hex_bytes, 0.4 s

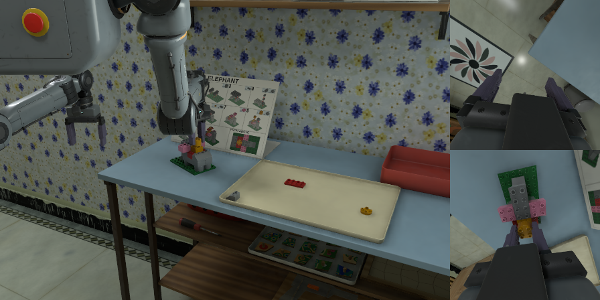R -106 518 1357, 0 100 0, 78 0 63, 30. L -466 496 1295, 0 100 0, 100 0 -8, 94. Base. Camera 626, 0 38 92, 100 1 0

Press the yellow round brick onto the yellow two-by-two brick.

8017FC83A800800800FFF800800800800800800000800800800
